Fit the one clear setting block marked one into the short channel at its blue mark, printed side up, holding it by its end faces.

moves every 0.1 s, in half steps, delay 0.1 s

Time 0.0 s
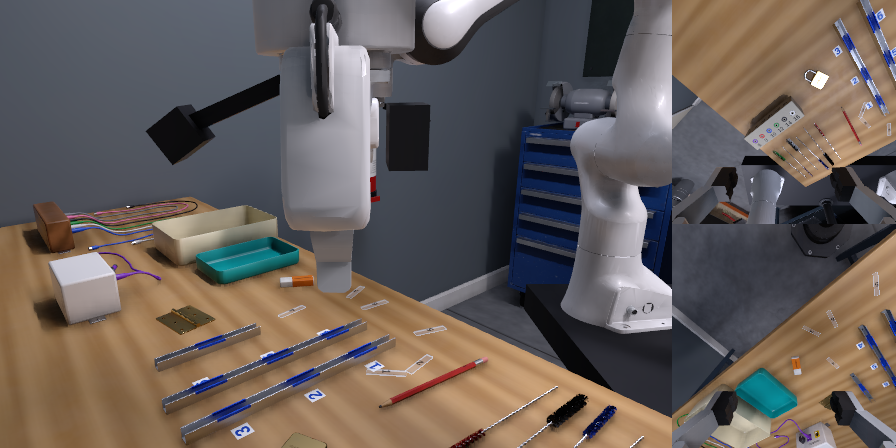C517 R509538457500600500496500400080e624453469 L497527319500600500504500600080e613453294

hold
R501502492500504500500
R500508478498512499500
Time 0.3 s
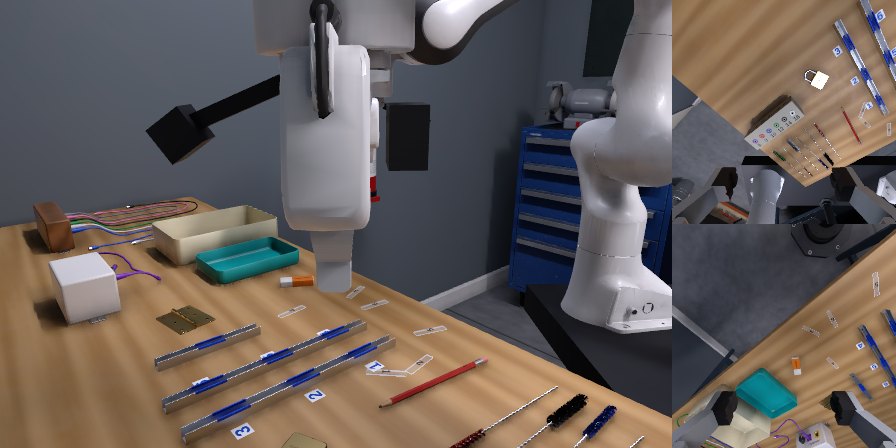C517 R509538456500600500495500400080e624453469 L497527319500600500504500600080e613453294

R500514461497520497500
R500520444495530496500
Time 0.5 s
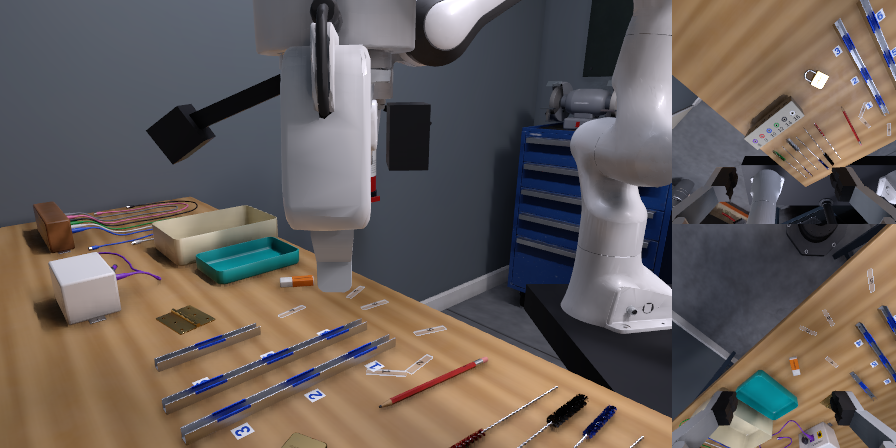C517 R509539452501600499487499401080e623453468 L497527319500600500504500600080e613453294

R502524434495534496500
R503524432495534496500
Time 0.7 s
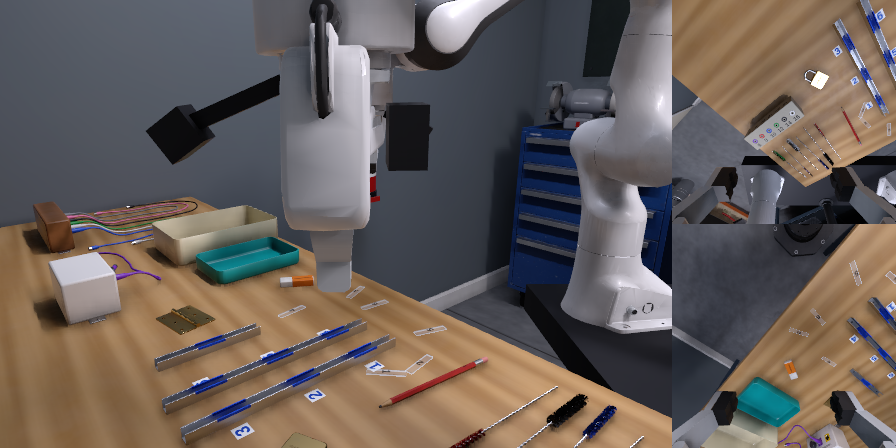C517 R510542445502600497473497404080e621453467 L497527319500600500504500600080e613453294

R503524432495536496500
R501522432495536496480
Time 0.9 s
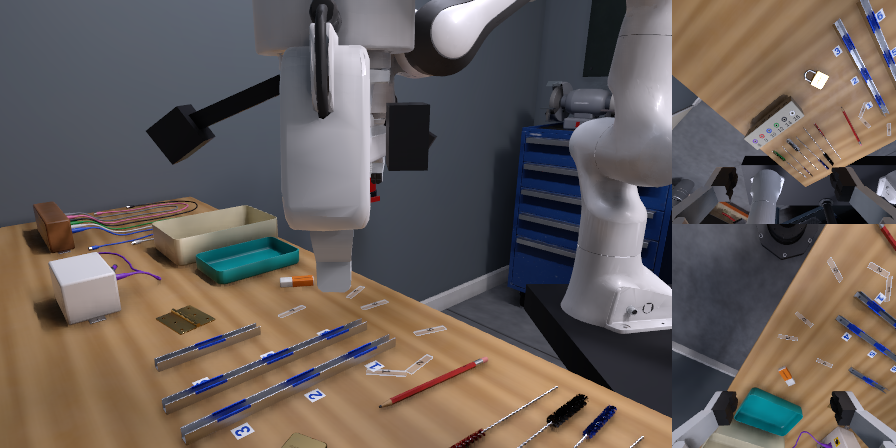C517 R510545437503600495459496409080e618453466 L497527319500600500504500600080e613453294

R501524432495534496500
R500524434494534498500
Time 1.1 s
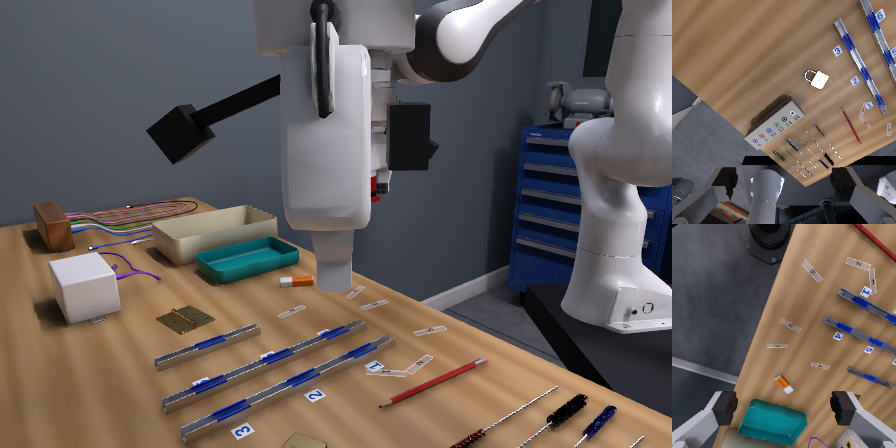C517 R510547429504600493447496415080e615454465 L497527319500600500504500600080e613453294

R503524432494534498500
R503522432493534495500
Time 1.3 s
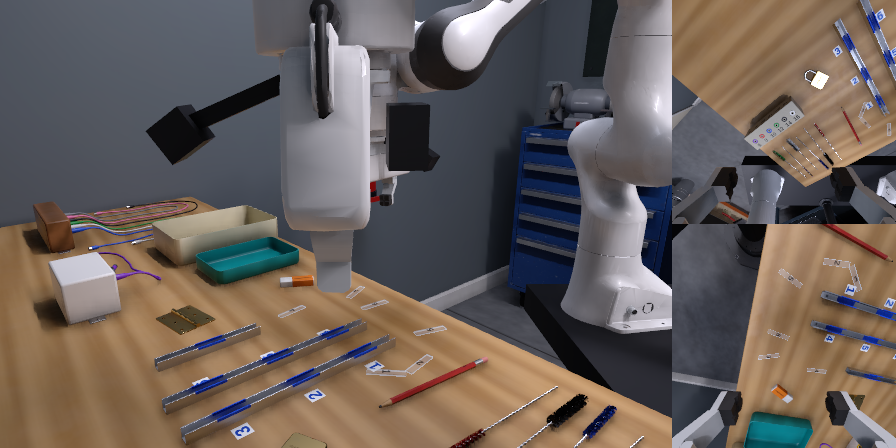C517 R510550422504599490435495424060e613455464 L497527319500600500504500600080e613453294

R501524432493534495500
R500524434494536498500
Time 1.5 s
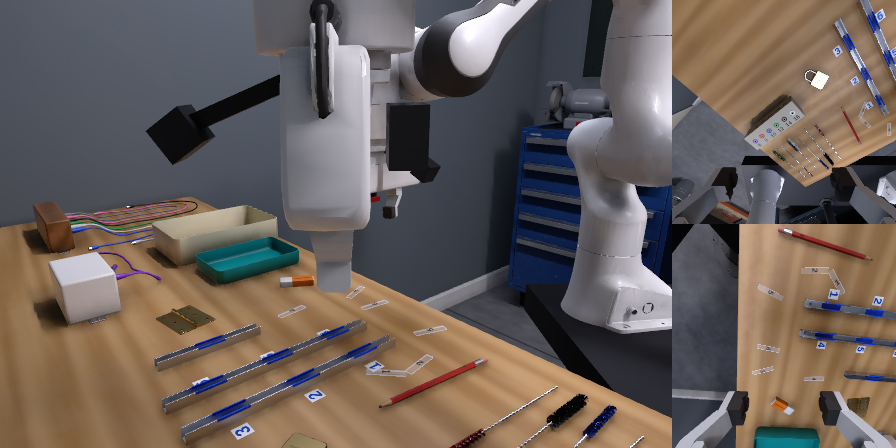C517 R510553414504599487425495434060e610455463 L497527319500600500504500600080e613453294

R503524432494536498500
R501522432494534498500
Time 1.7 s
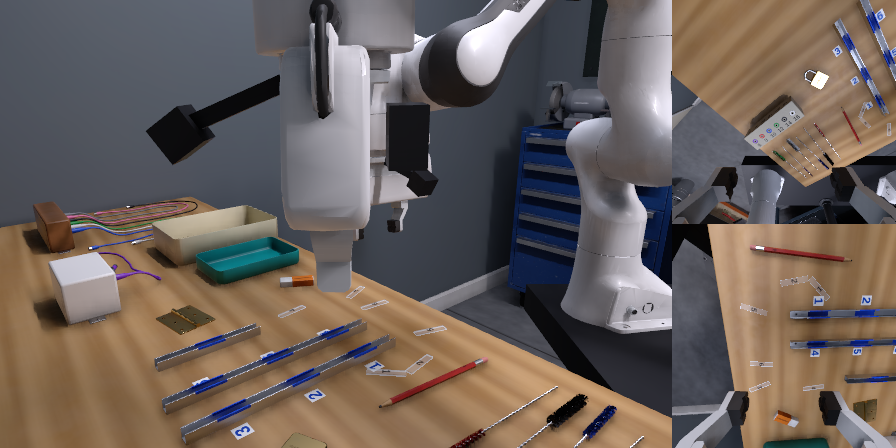C517 R510555406503599485416495446060e607456461 L497527319500600500504500600080e613453294

R500524434495534496500
R503526432493534495500
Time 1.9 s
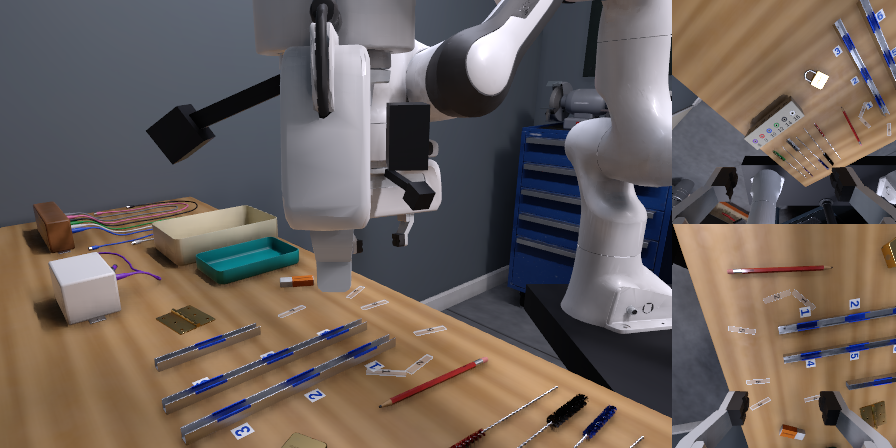C517 R510558399503599483409495458060e604458459 L497527319500600500504500600080e613453294

R502528434493534497500
R501530436494536498500
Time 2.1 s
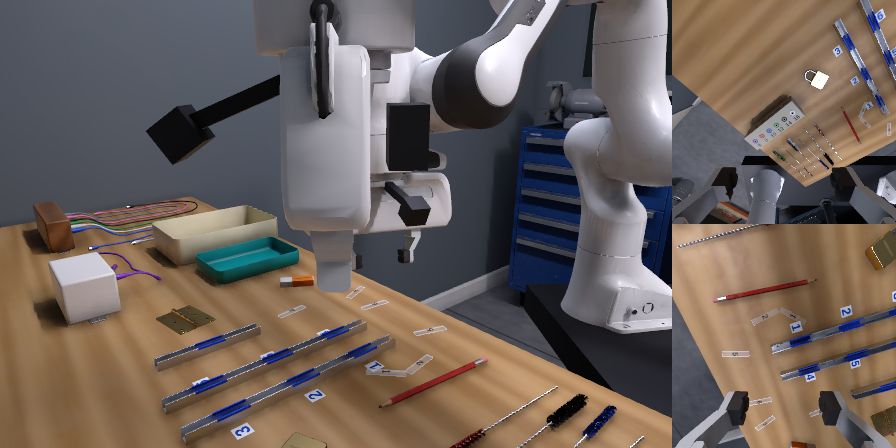C517 R511561391502598480404496471060e601459457 L497527319500600500504500600080e613453294

R500536440495536496500
R498542444494534498500
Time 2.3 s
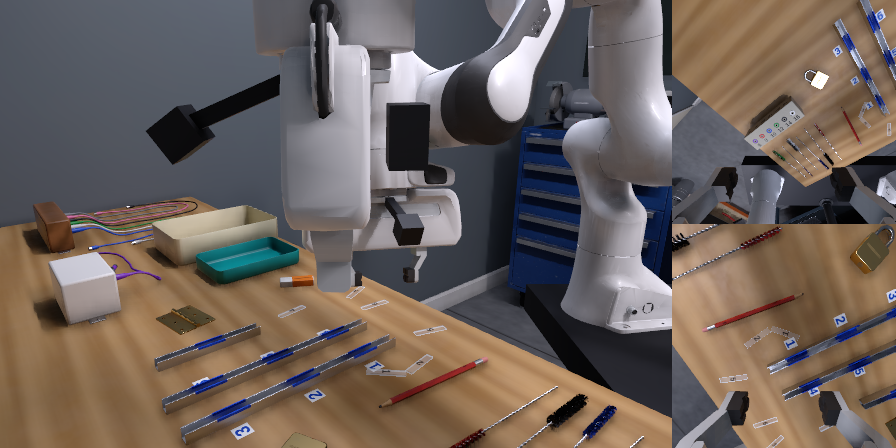C517 R511565384501598479401497485060e597461455 L497527319500600500504500600080e613453294

R500548455494532498500
R502552467494530498500e481520465
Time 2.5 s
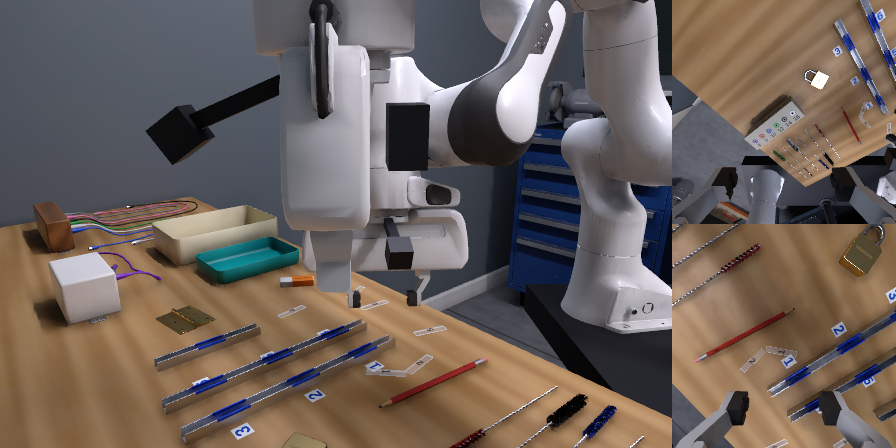C517 R511570379499597477400498499060e594463452 L497527319500600500504500600080e613453294

R499548480494526498500e496516455
R499536491496518499500e501512464
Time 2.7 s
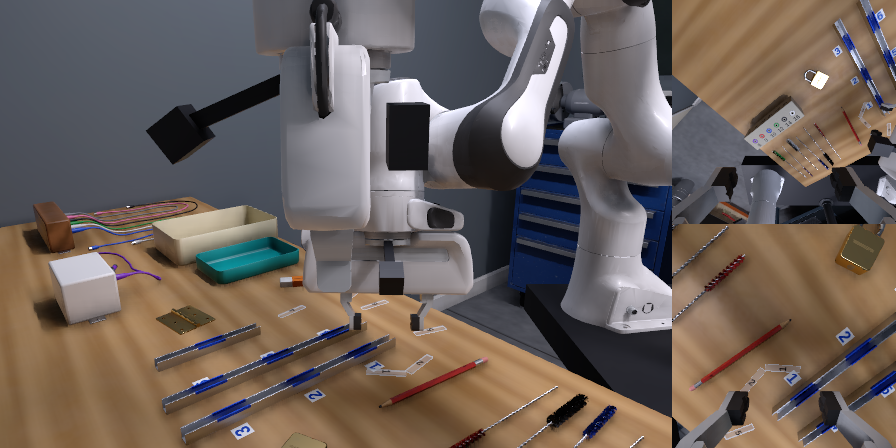C517 R511576376498597475400500509060e593465447 L497527319500600500504500600080e613453294

R497524501499510502500e501508481
R499514502e499504491
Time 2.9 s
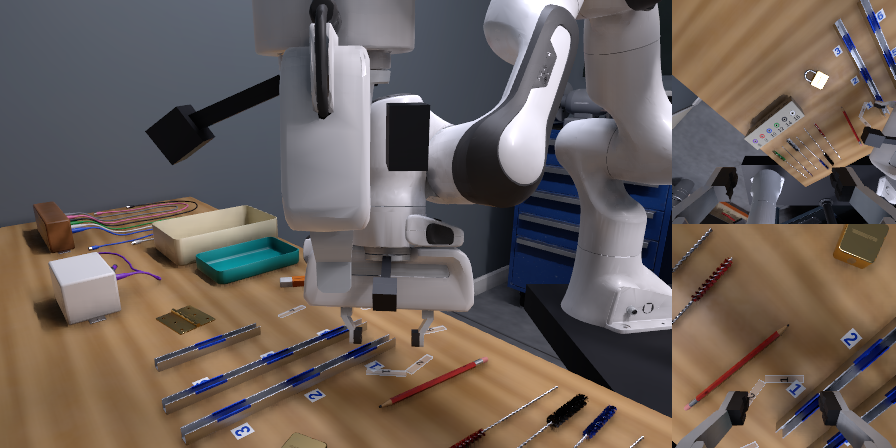C517 R511579376496597475401500514060e593466445 L497527319500600500504500600080e613453294

R503508499500500500500
hold
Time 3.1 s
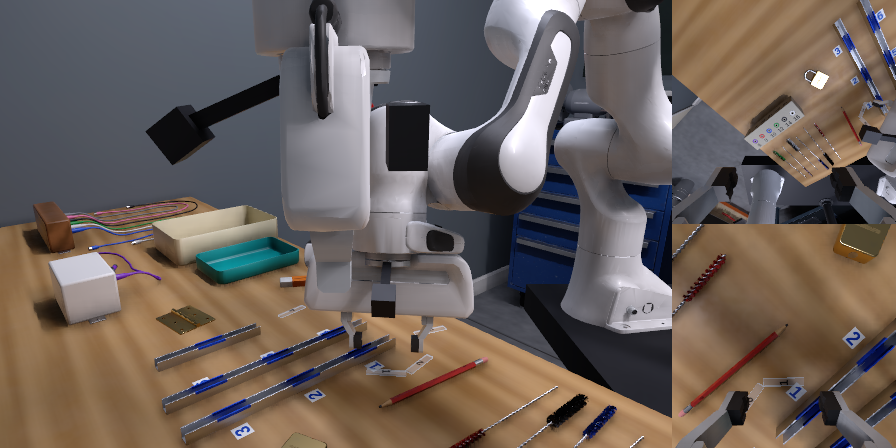C517 R511579376496597475401500514060e593467444 L497527319500600500504500600080e613453294

hold
hold
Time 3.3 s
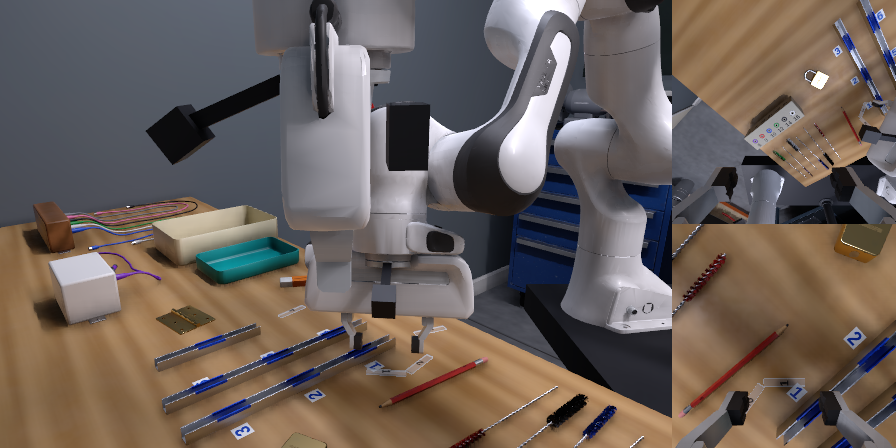C517 R511580376496597475401500514060e593467444 L497527319500600500504500600080e613453294

hold
R499512502500500500497
R499522502500498500500
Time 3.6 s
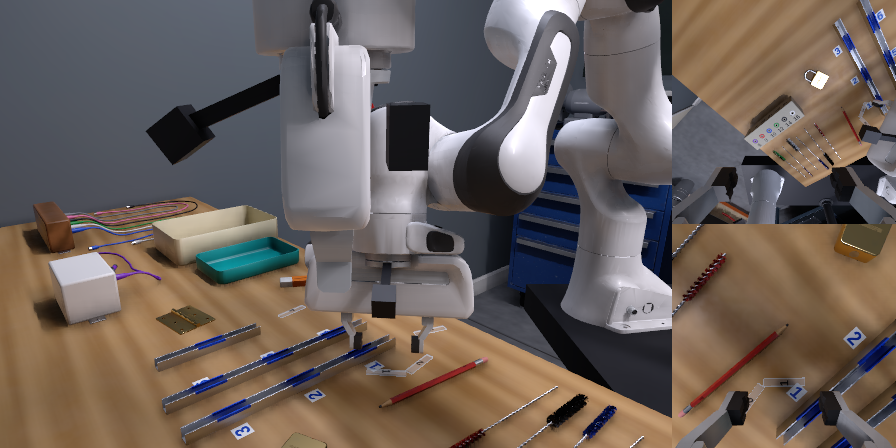C517 R511580376496597474401500514060e592467444 L497527319500600500504500600080e613453294

R502532501
R500532500500498500500e493512480
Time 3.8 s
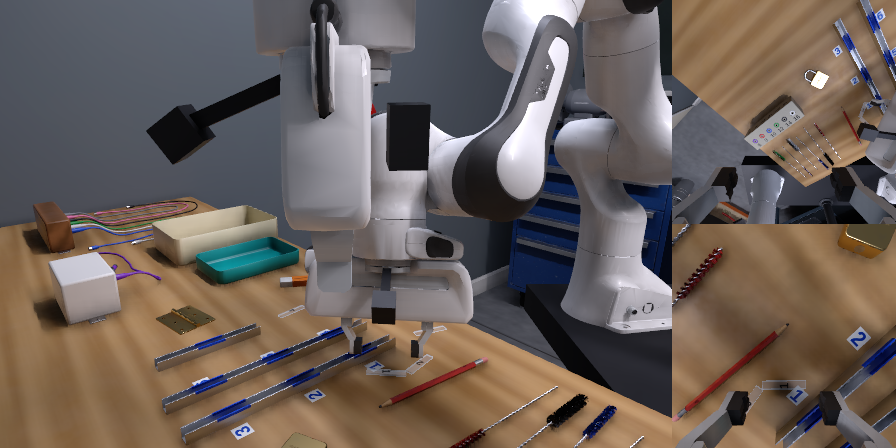C517 R511583376497597475401500513057e591468443 L497527319500600500504500600080e613453294

R501526498
R501516498
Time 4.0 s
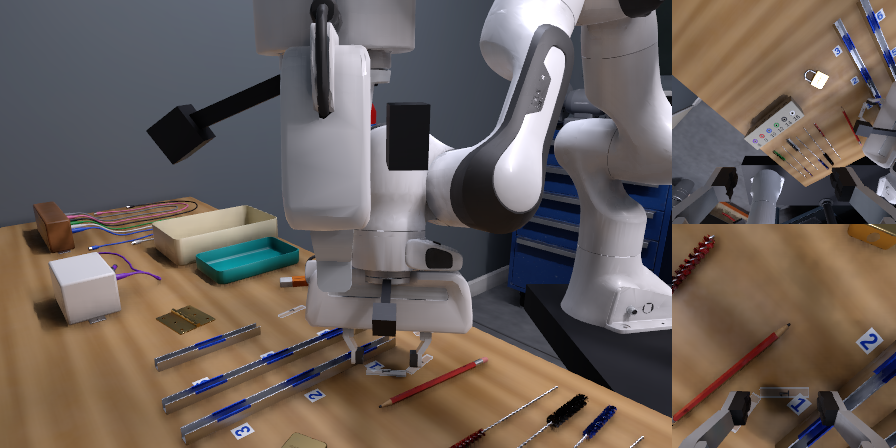C517 R511587376497597475401500512057e590470441 L497527319500600500504500600080e613453294

R500512500
R500508500
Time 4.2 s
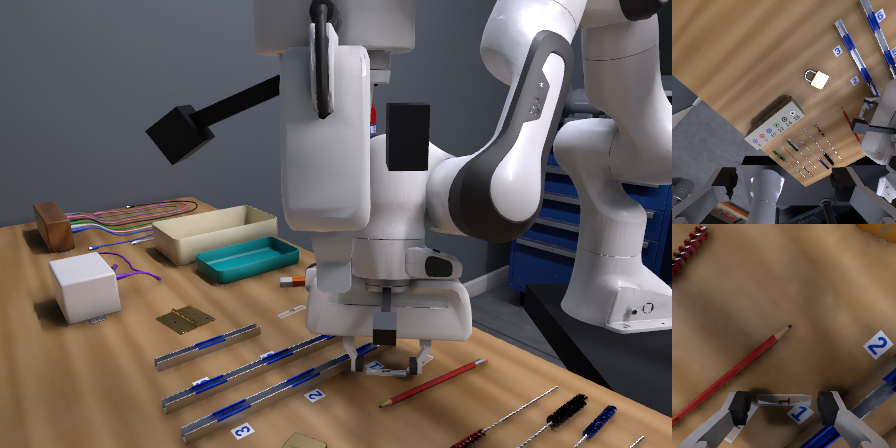C517 R511588376497597475401500513057e589470440 L497527319500600500504500600080e613453294

R501504503
R502502507
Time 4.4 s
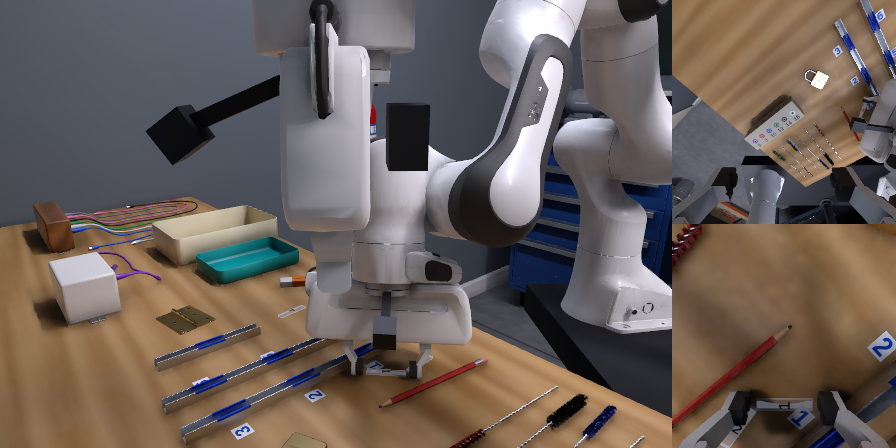C517 R511589376497597475401500513057e589470440 L497527319500600500504500600080e613453294

R500502506
R500502506
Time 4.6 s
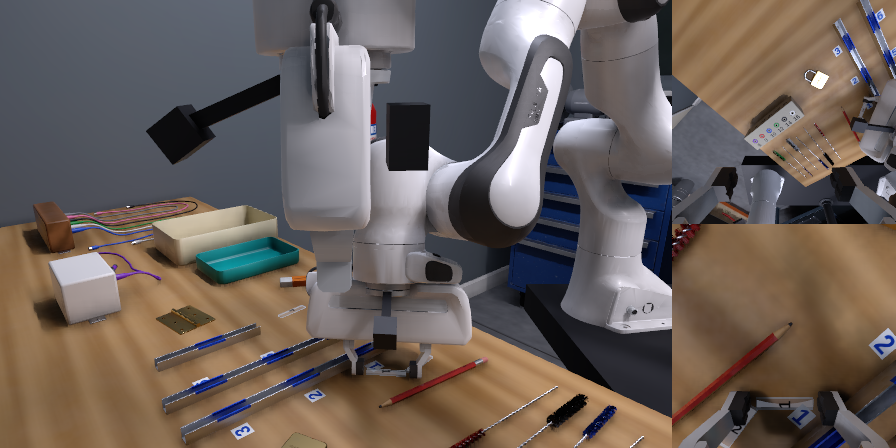C517 R511589377497597475401500513057e589470440 L497527319500600500504500600080e613453294

hold
R500500500
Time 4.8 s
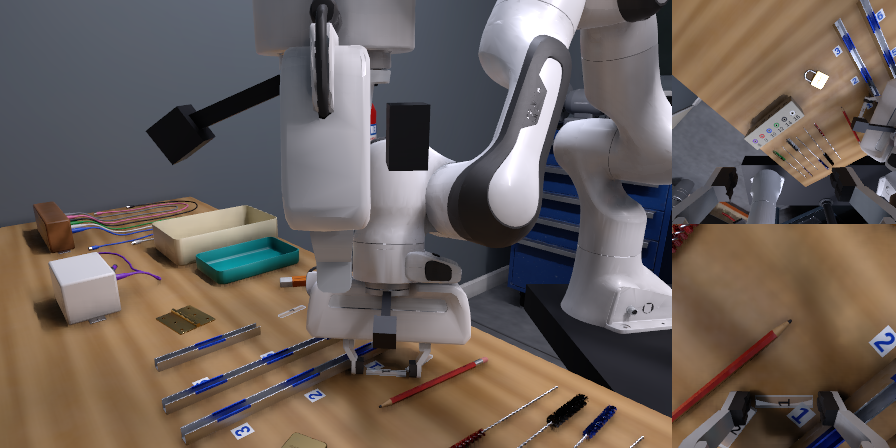C517 R511589378497597475401500513057e589470441 L497527319500600500504500600080e613453294

R501502498
hold
R500504500
hold
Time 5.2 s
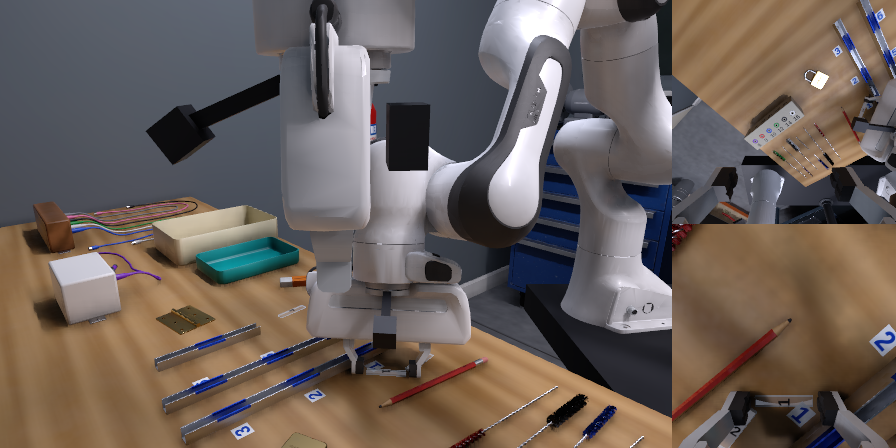C517 R511589377497597475401500513057e589470441 L497527319500600500504500600080e613453294

hold
R500502500500500500488
R500500500
hold
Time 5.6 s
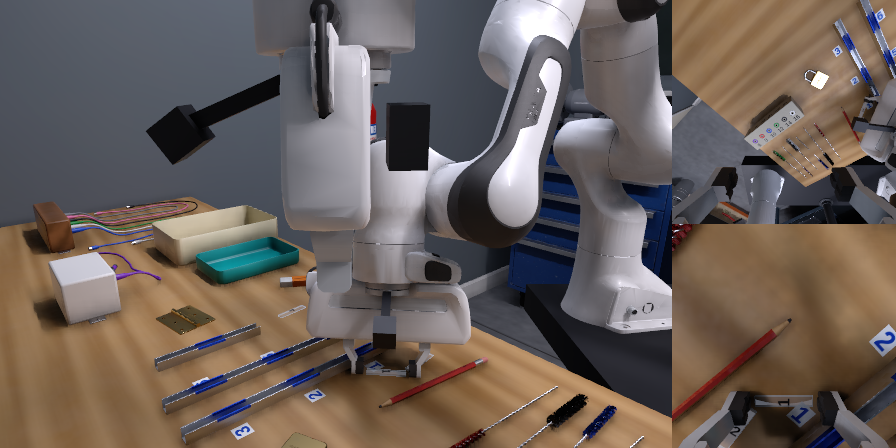C517 R511589377497597475401500513057e589470441 L497527319500600500504500600080e613453294

hold
hold
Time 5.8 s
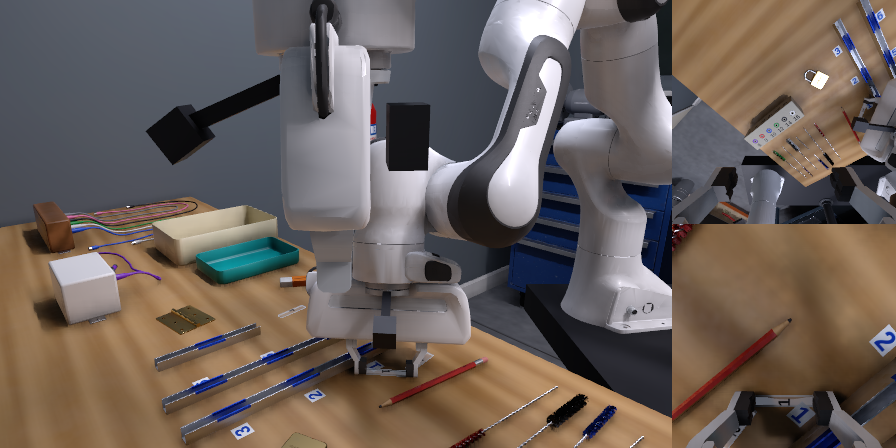C517 R511589377497597475401500513049e589470441 L497527319500600500504500600080e613453294

hold
R500500500500500500494
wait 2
R500486500
R496470500500498500500
R476456506500488500500
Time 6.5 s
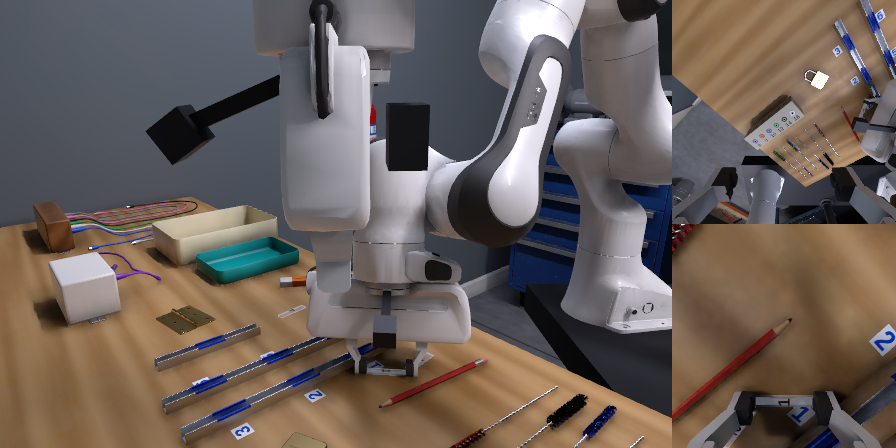C517 R511587378497597475401500512049e591469442 L497527319500600500504500600080e613453294

R452456513500478500500
R425470522500470500500
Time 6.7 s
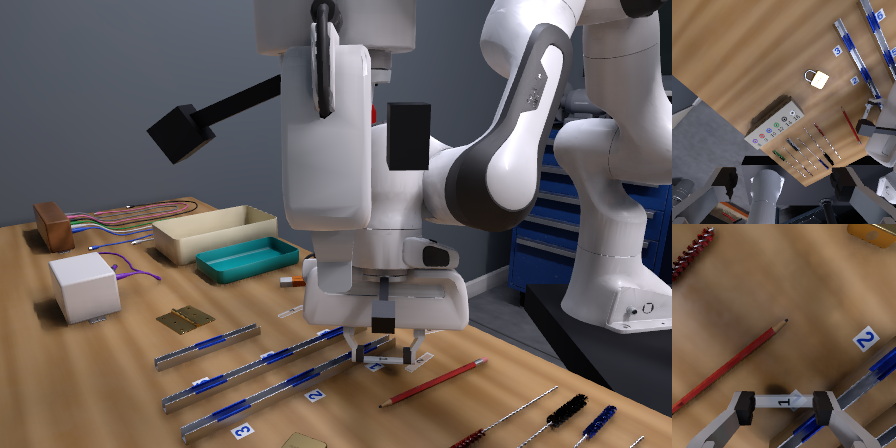C517 R507582378498597475400500506049e590469443 L497527319500600500504500600080e613453294

R407492524500466500500
R399504527498464499500
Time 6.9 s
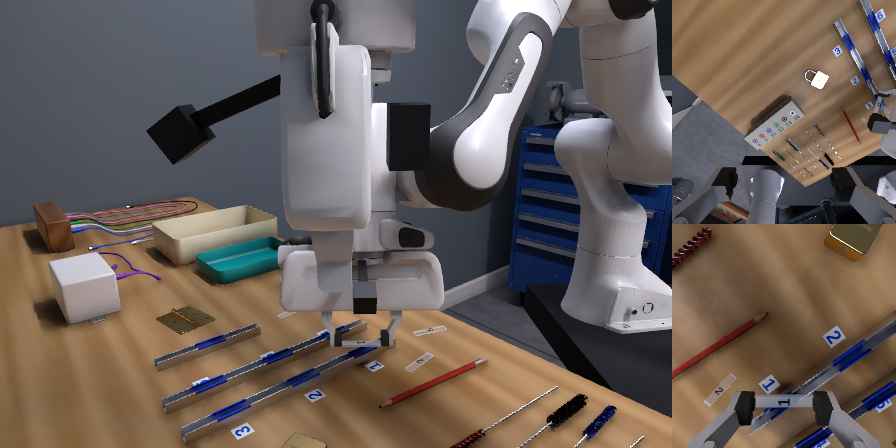C517 R498580381502597475400500493049e584472444 L497527319500600500504500600080e613453294

R399504527498464499500
R399502527499466502500
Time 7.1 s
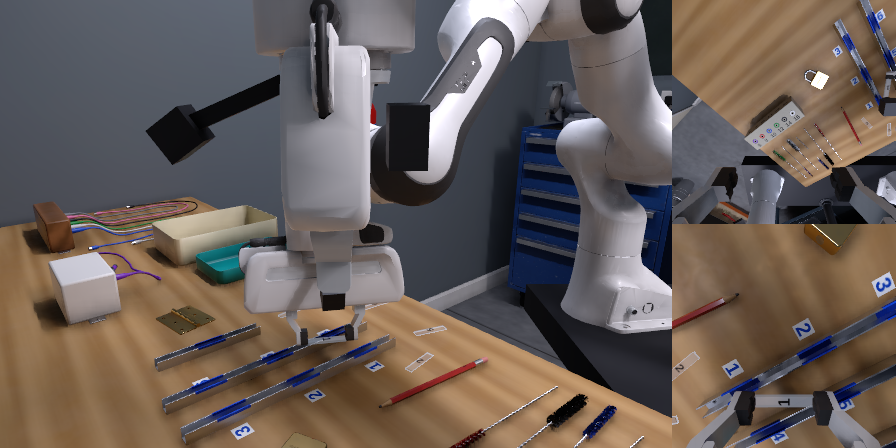C517 R487580384506597475402500478049e577478444 L497527319500600500504500600080e613453294

R402504526499466502500
R402502526499466502500
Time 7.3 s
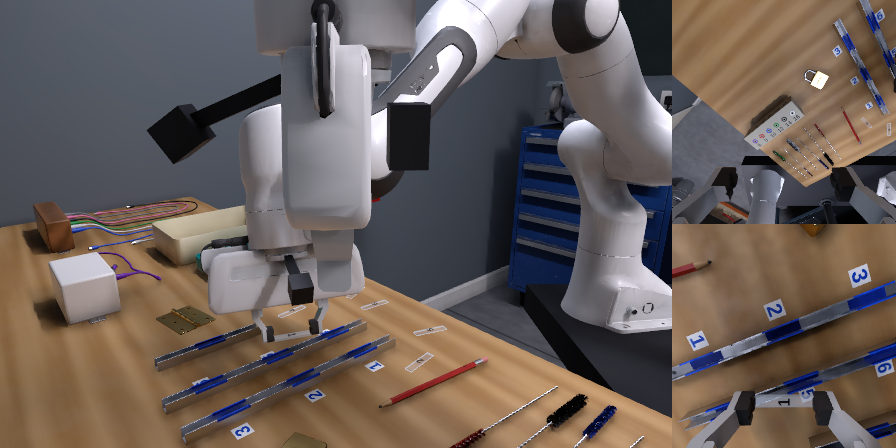C517 R476580387509597477407500464049e569486444 L497527319500600500504500600080e613453294

R404504525500468500500
R419506520498472499500
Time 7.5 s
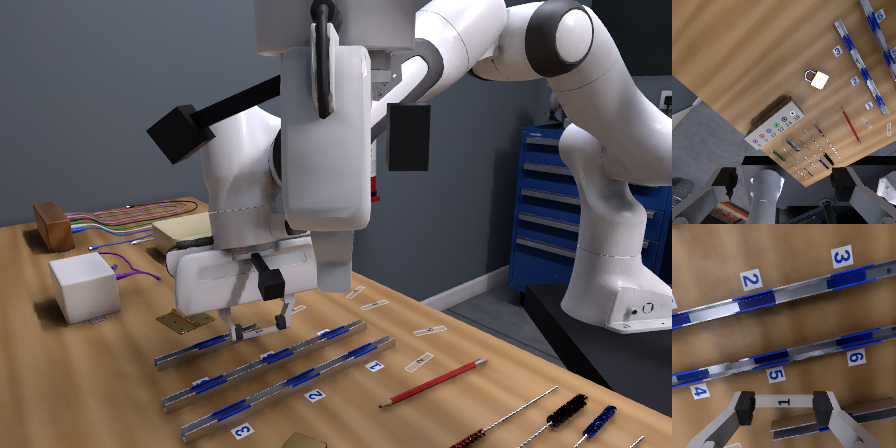C517 R465581390513597478412501452049e562497445 L497527319500600500504500600080e613453294

R436510516497478501500
R460514510499486502500
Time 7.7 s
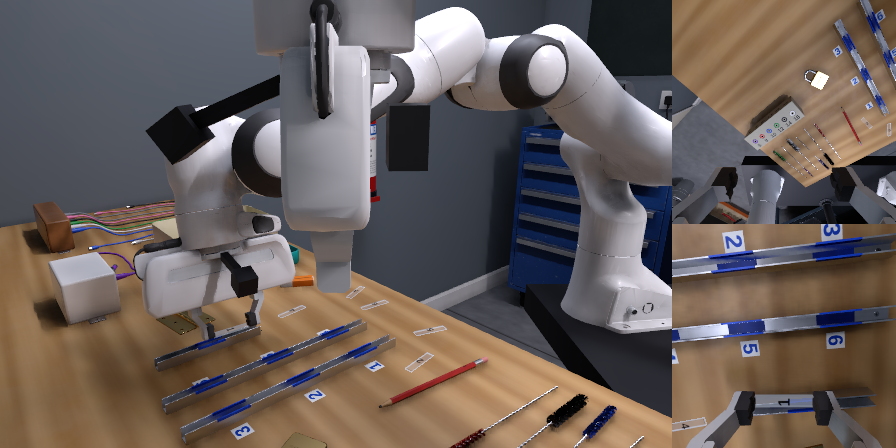C517 R457581392516597479418501443049e557507445 L497527319500600500504500600080e613453294

R479520505499492502500
R491516501
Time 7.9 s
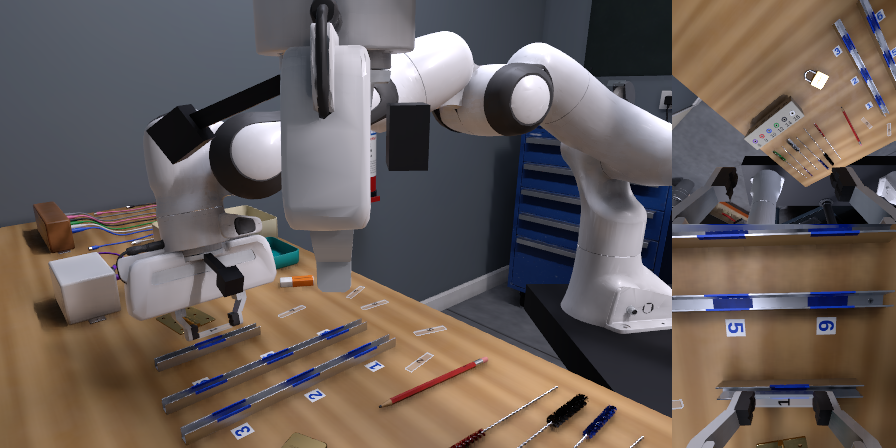C517 R453583393516597480421500439049e555513445 L497527319500600500504500600080e613453294

R496510499
hold
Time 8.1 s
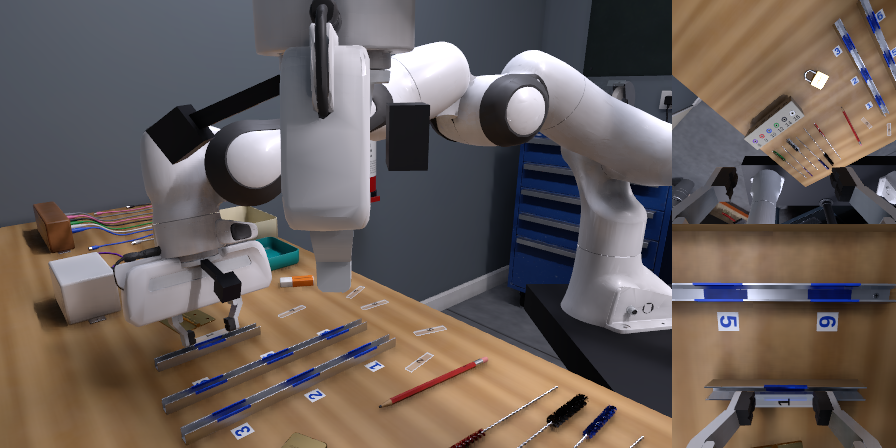C517 R452585394516597480421500438049e555514445 L497527319500600500504500600080e613453294

hold
hold
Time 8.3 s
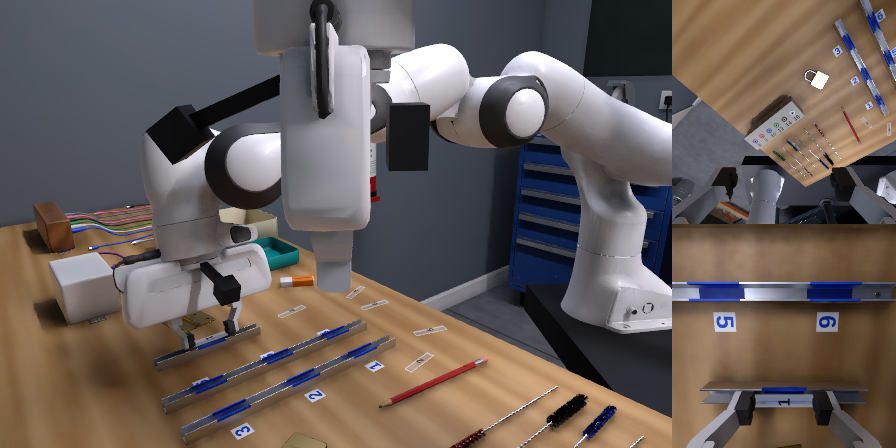C517 R452585393516597480421500438049e555514445 L497527319500600500504500600080e613453294

hold
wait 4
R503500499
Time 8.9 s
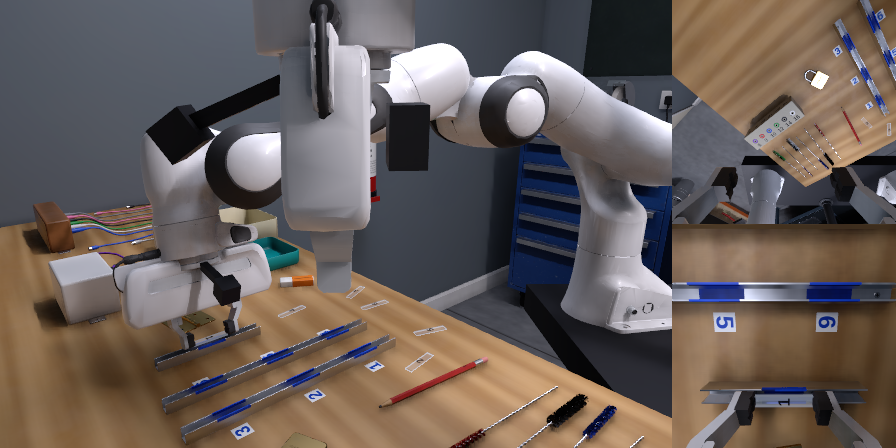C517 R452585393516597480421500438049e555514445 L497527319500600500504500600080e613453294

hold
hold
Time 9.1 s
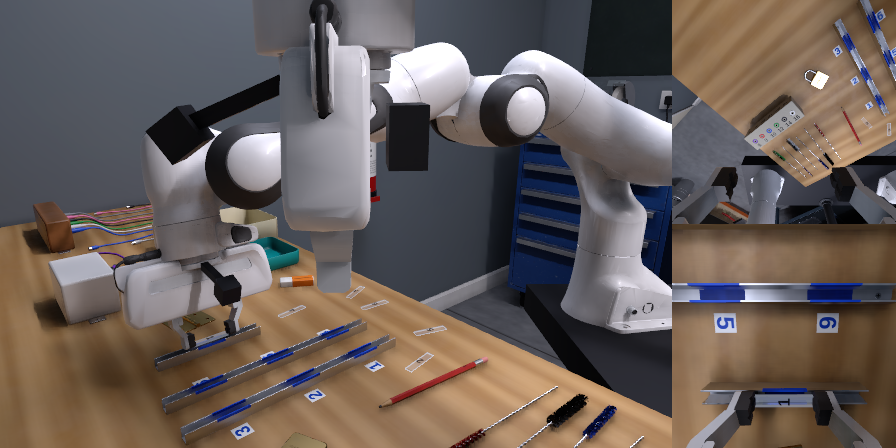C517 R453585393516597480421500438049e555513445 L497527319500600500504500600080e613453294

hold
R500502500
R500504500
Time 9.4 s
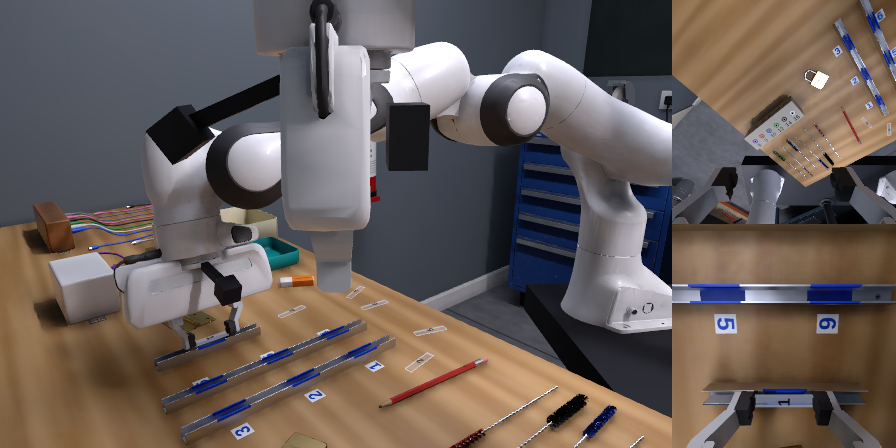C517 R452585393516597480421500438049e555513445 L497527319500600500504500600080e613453294

R500506500
R500504500
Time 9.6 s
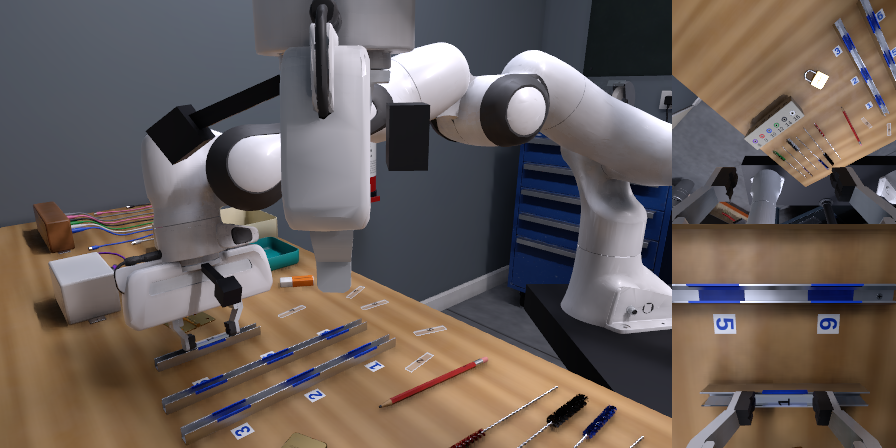C517 R453586393516597480421500438049e555514445 L497527319500600500504500600080e613453294

R500502500
R500502500
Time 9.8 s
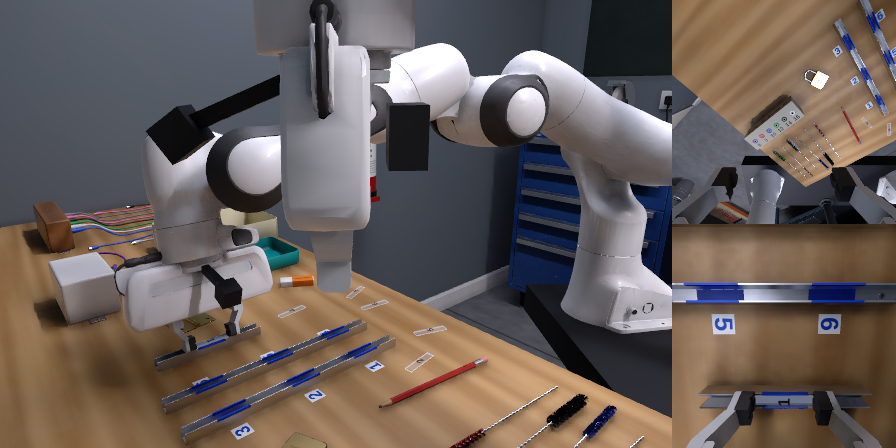C517 R453586393516597480421500438049e555514445 L497527319500600500504500600080e613453294

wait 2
R500500500500500500510
R500500500500500500509
hold
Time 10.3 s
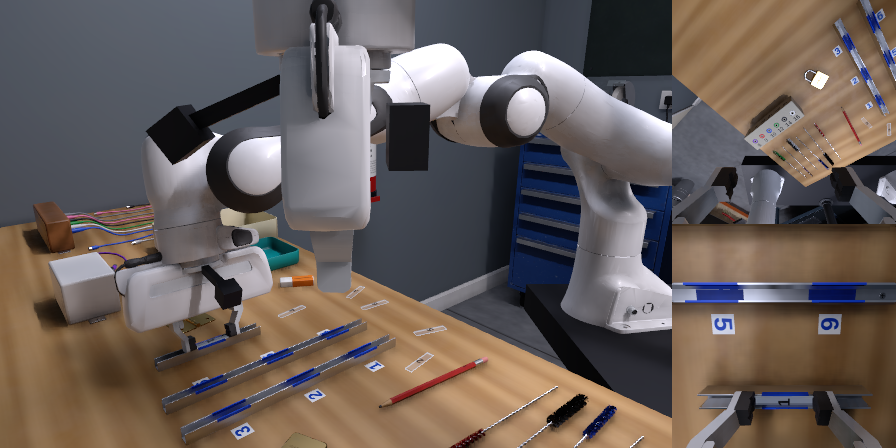C517 R453586393516597480421500438049e555514445 L497527319500600500504500600080e613453294

hold
hold
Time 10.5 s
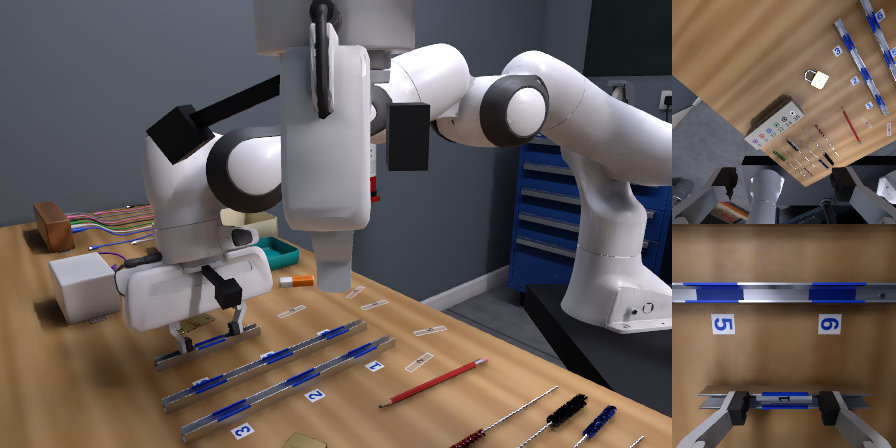C517 R453586393516597480421500438059e555514445 L497527319500600500504500600080e613453294

R500492500
R500478500
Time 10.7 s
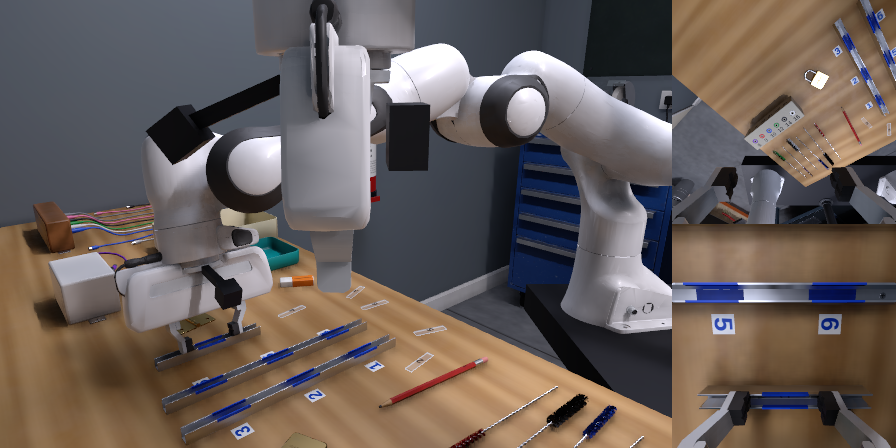C517 R453586393516597480421500438058e555514445 L497527319500600500504500600080e613453294

R500456500
R500438500
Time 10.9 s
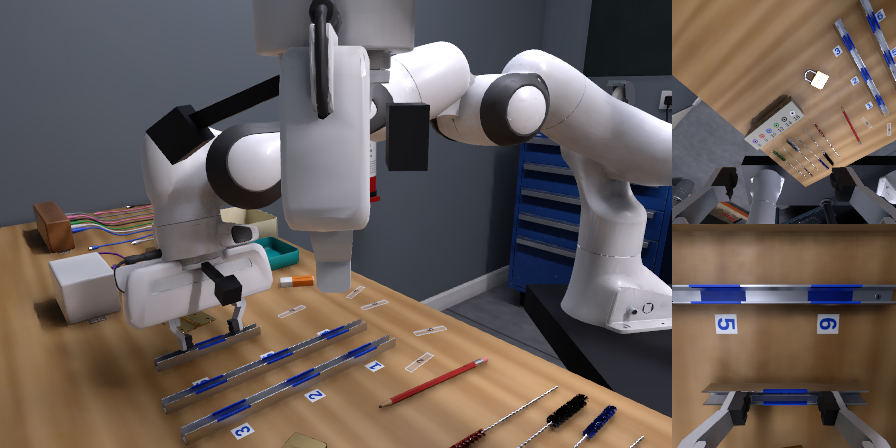C517 R453583393516597480421500438058e556512445 L497527319500600500504500600080e613453294

R500418500
R500408500
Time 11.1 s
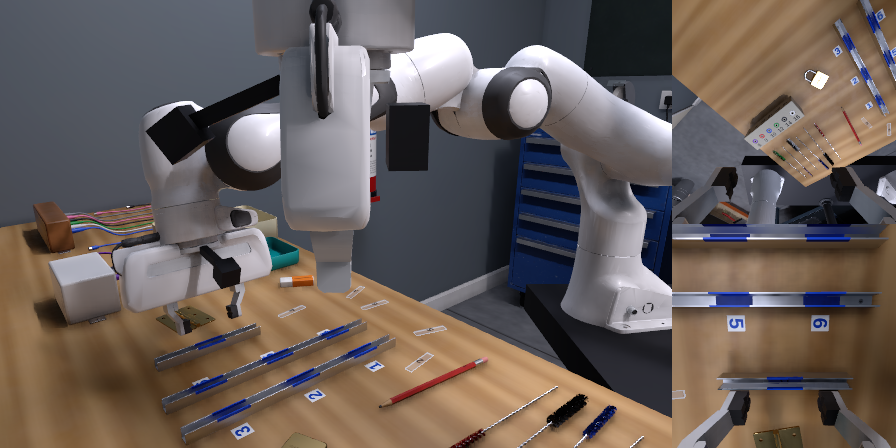C517 R453575393515597480421500438058e557509445 L497527319500600500504500600080e613453294

R500414500
R500432500
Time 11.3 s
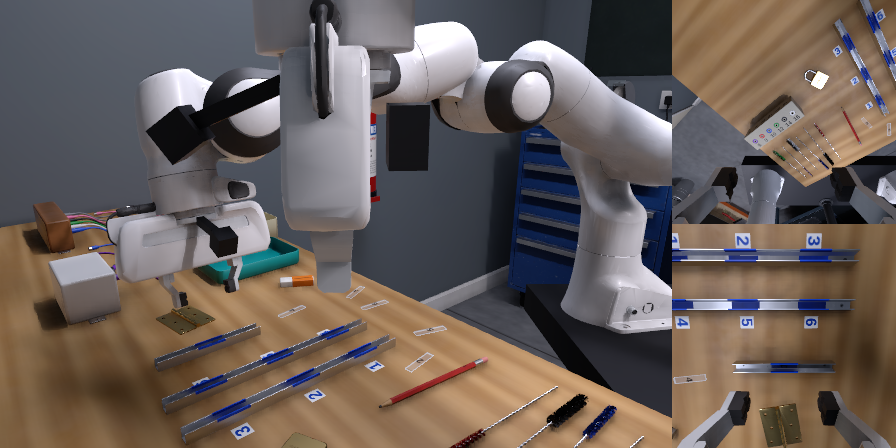C517 R452564393515597479421499439058e557508445 L497527319500600500504500600080e613453294

R502456501
R502476501
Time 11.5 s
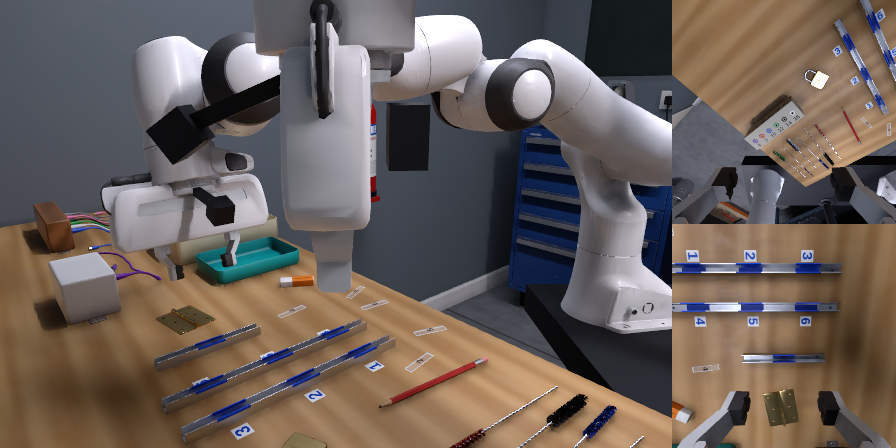C517 R452557393515597480421499439058e557508445 L497527319500600500504500600080e613453294

R500490500
hold
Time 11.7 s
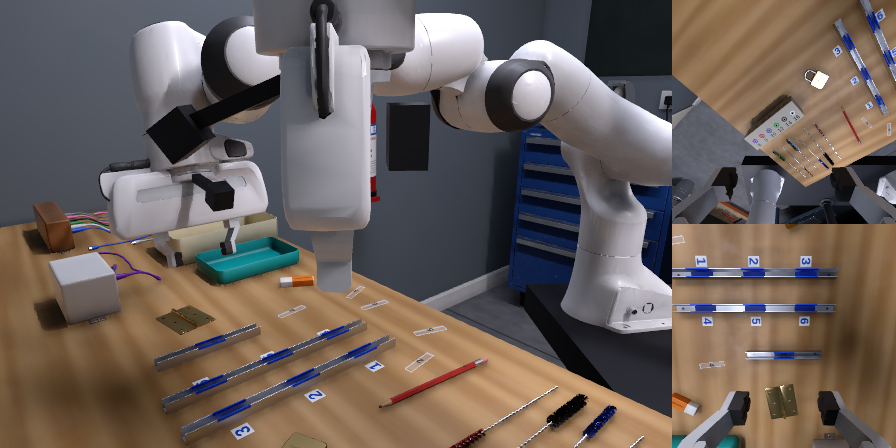C517 R453555393515597480421500438058e557509445 L497527319500600500504500600080e613453294

hold
hold
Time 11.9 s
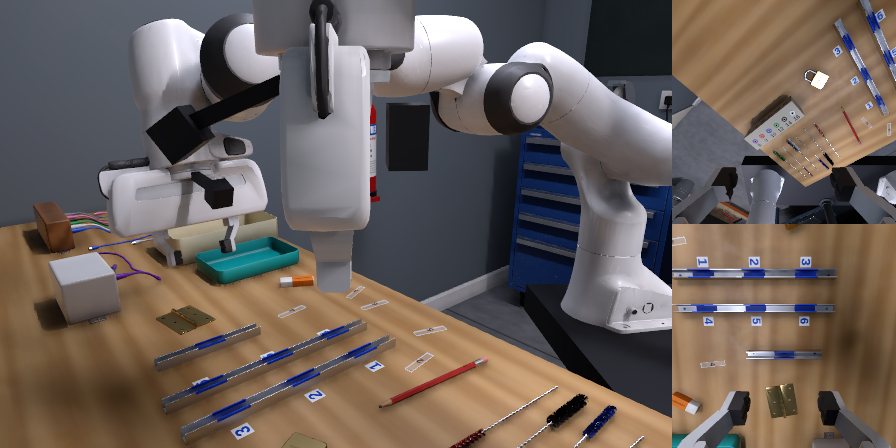C517 R452555393516597480421500438058e557509445 L497527319500600500504500600080e613453294

hold
hold
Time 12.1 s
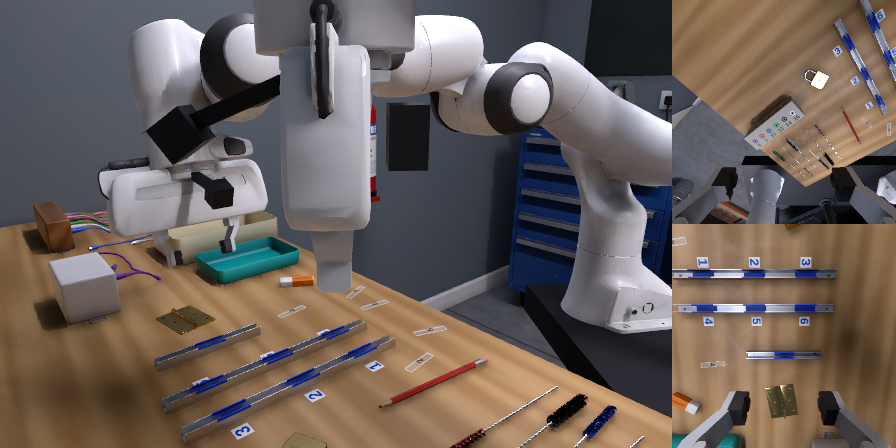C517 R453555393516597480421500438058e556509445 L497527319500600500504500600080e613453294

hold
hold
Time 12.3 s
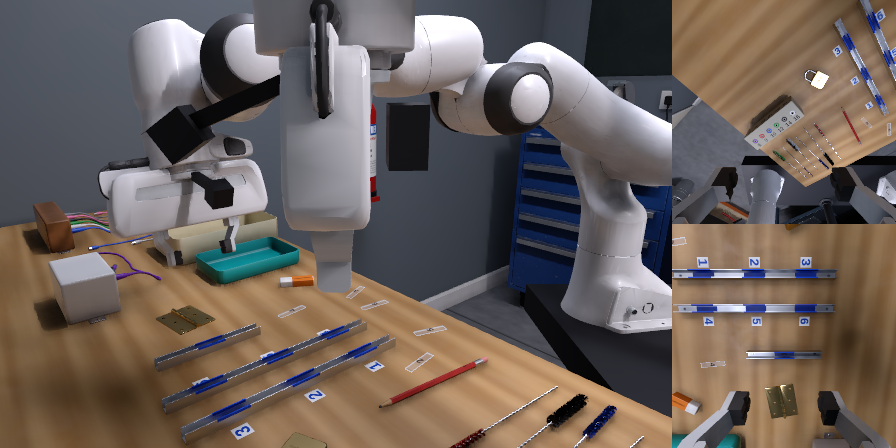C517 R453555393516597480421500438058e556509445 L497527319500600500504500600080e613453294

hold
hold
